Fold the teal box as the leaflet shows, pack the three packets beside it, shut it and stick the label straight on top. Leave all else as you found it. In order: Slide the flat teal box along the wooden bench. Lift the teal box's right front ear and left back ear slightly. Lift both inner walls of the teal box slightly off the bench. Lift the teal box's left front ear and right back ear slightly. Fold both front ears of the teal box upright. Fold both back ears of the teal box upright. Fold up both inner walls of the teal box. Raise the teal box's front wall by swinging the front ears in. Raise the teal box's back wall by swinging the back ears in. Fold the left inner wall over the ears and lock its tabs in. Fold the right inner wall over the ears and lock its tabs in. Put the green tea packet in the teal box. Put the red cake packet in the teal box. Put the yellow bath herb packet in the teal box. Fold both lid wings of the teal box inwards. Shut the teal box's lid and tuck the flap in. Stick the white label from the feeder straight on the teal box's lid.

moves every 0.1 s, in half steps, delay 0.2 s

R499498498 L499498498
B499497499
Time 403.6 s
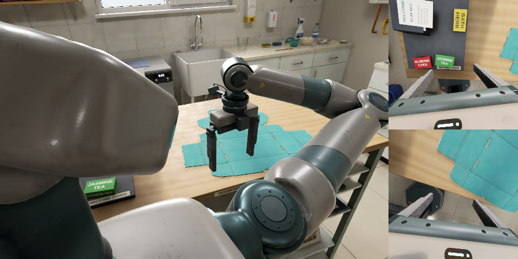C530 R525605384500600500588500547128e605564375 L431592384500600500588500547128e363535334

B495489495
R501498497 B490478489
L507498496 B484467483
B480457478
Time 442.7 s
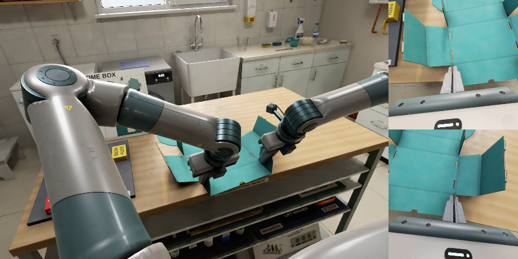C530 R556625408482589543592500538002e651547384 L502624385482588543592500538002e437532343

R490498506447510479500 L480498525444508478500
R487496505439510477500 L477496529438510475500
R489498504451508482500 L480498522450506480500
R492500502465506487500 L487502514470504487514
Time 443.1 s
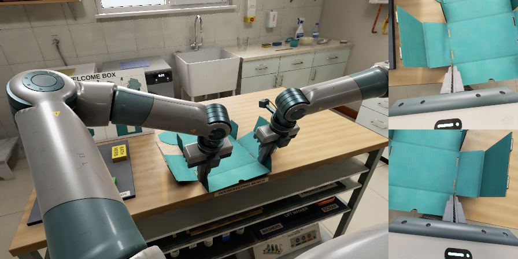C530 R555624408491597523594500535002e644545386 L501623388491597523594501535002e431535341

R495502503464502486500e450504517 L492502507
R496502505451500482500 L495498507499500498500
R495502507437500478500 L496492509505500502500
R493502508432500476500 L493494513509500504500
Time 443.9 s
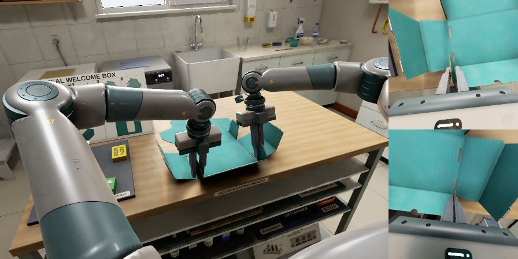C530 R554623411513593466594499533002e620551394 L498623392495599515594500533011e430537341

L500500500
R500506496496500500516 L499500498503500501500
hold
R499498498 L498500501499500498500
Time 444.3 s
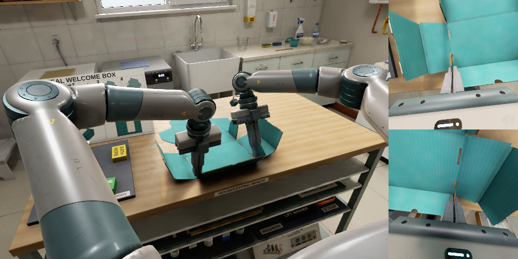C530 R553623412515589458594500533007e614554395 L498623393495599516594500533002e430537341

R491454517e467478498 L497502504478500494500
R486418536499500498512 L497504506455500486500
R485412538500500500500 L496506509437500478500
R489430529500502500500 L494508510429498476500
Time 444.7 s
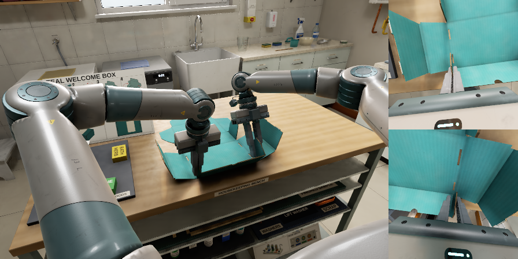C530 R552619414516588456594500534030e611552395 L497623394497600509594500533002e430539341

R494452517504512503500 L497510511426498475500e555576561
R497464511508524502500 L499512510432500476500e565576562
R497466511516548507500 L501510506451500482500
R497468511523568508506
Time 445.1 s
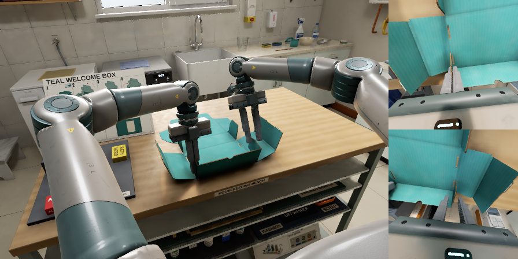C530 R551610418513589456596500529030e609547394 L496624396511595470594500533002e436550349

R496468514527584512500
R496470514530590513512e607460474
R495472519531592515500
R492476523531592515511
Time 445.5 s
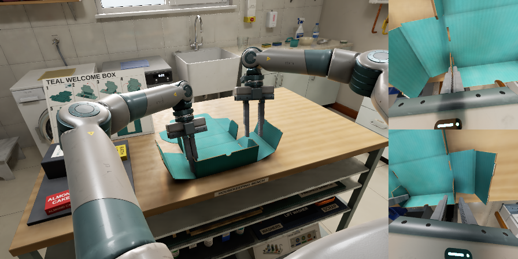C530 R550605421491595470599504484046e623542391 L496624396514590460594500533002e440553352

R491480525529592516500
R491486528528592514510e570462465
R491488528528592514500e554456465
R491490528530592513510e536448466
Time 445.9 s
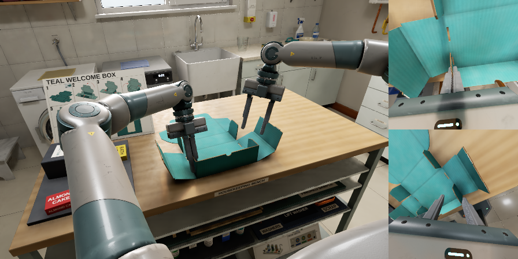C530 R549602425476597492582516445067e638536385 L496624396514590459594500533002e440553352

R489490529531592515500e518444467
R491496528528588514511
R493524520522564511500
R496550509
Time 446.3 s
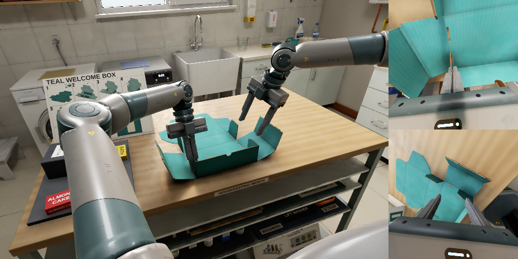C530 R547601430473594521546532417088e642527380 L496624396514590459594500533002e440553352

R499552503
hold
hold
L503504498500500500500
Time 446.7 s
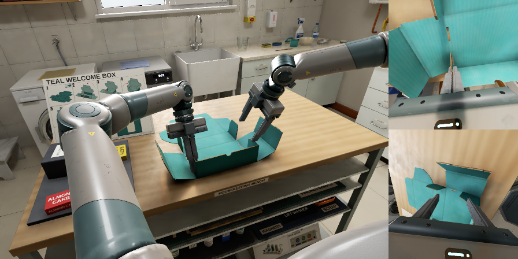C530 R547607431475592530531537413088e641526380 L496624396515590459594500533002e440554353

hold
hold
hold
L503504498503500501516
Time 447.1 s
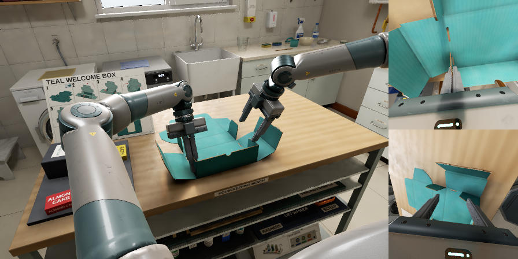C530 R547607431475592530531537412087e641526380 L496624396515590458594500533002e441554353

hold
hold
hold
L497496504
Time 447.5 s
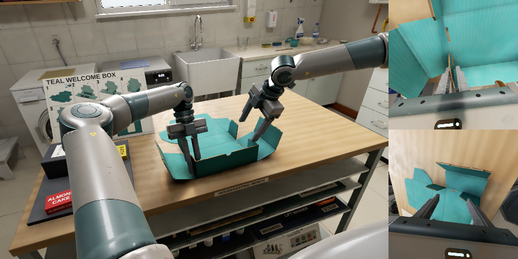C530 R547607431474592530531537412087e641526380 L497625396515590459594500533018e440554353

L485490538508500502500
L471482576517500506512
L460480609525500509500
L455482624529500511508e555488524
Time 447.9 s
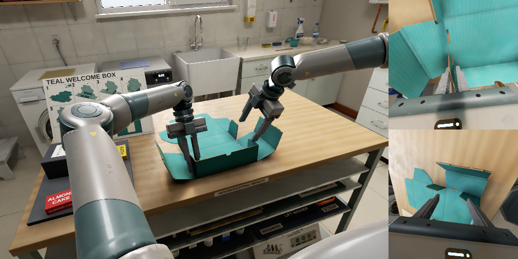C530 R547607431475592530531537412087e641526380 L495624400514591462594500533030e442554354

L452494630532500512500
L451506633532500512500
L451518633532500512500
R500512496500500500500 L453524625532500512500
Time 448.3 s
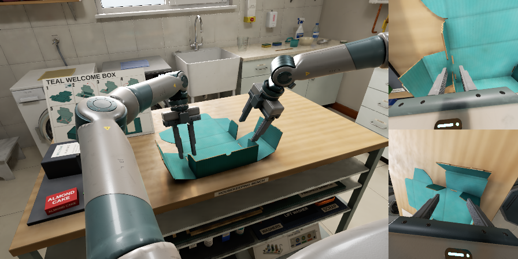C530 R547607431474592530531537412087e641526380 L488622420509597476594500533038e450552357

L466518590
L479510553515500506462
hold
L496500505506500503500
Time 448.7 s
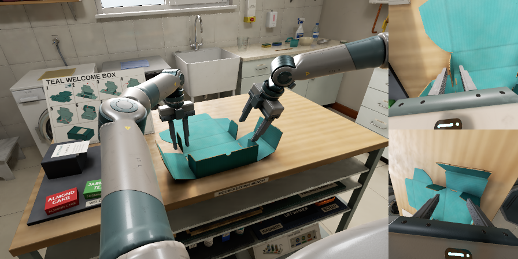C530 R547607432474592530531537412087e641526380 L482625436505599488594500533024e458556361

L497496499516500507500
L498492497529500511500
L499488494540500514500
L500484491551498517500e411436444
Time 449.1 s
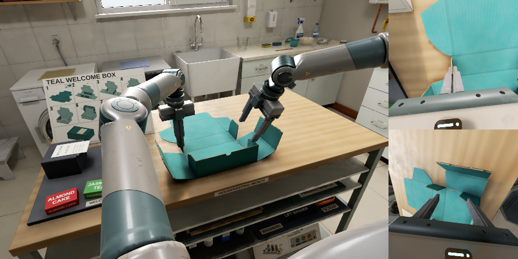C530 R547607431474592530531537412087e641526380 L482625437501600495594500533002e455554359

L500482488557498521500
L501480486563500522500
L501480481565500521500
L503482480566500520500
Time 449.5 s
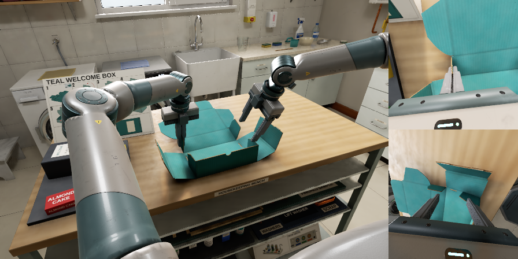C530 R547607431474592530531537412087e641526380 L483622436491597523594501533002e442543351

L503484477566500520500
L504486479566502523500
R502514499499500498500 L506486478566502523500
R499516503493500495500 L508488477566502523500
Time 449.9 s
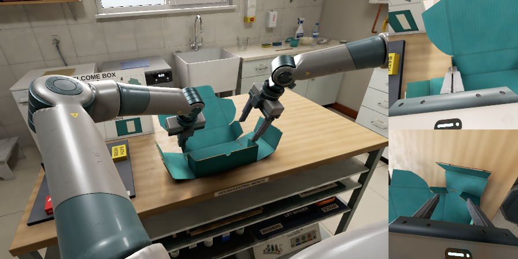C530 R547607431474592530530537412087e641526380 L483620433480581554594501534002e436536344

R498518508483500491510 L508490477562502520500
R495520512475500489500 L507492484545502514500
R495520512471500489517 L507494492527502508500
R497524506471500489500
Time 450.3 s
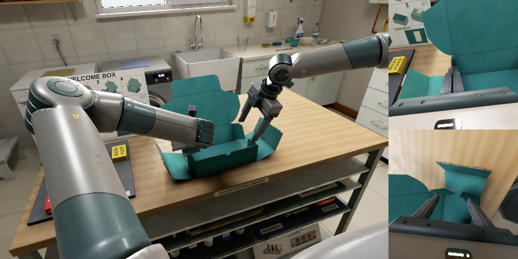C530 R546608433477595523531530410096e638528382 L484619429472557577594500534002e436539346

R498526501472498491500
R499522498480500493500
R498518497 L501496497502500499516
R501518490495500498500
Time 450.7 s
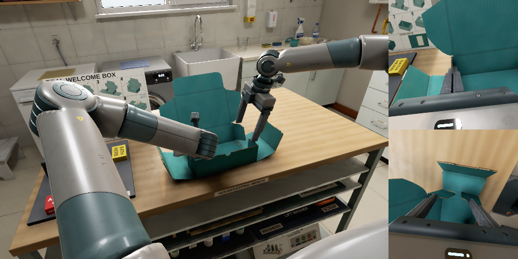C530 R546610434483598507533512406105e630531386 L484619429472554580594501533002e436540346

R505520484495500498486 L502492492
R506524478492500498500 L510478469
R507526480491500496487e490510506 L521458443500500500508
R508530477485500494500 L527426418497502495500e489438465
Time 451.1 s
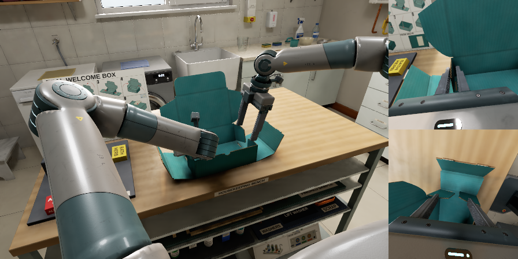C530 R546610433483598504532510406092e630532386 L485618428472553580594500533018e436539346

R507528480484498493491 L523404402494504485500e471414436
R505530481485498494500 L492400396485508469500e419414387
L458410397477512455500e368436338
L424430405471514445500e336470301
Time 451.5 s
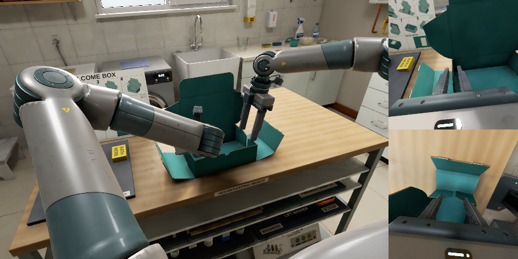C530 R547611431485599498533503406069e628532387 L488605415477557579595495531026e432528338

R502524492498500497500 L401446413470516439503e329510282
L389468420471518436512
L383494426469518433500
L396534437470518430510
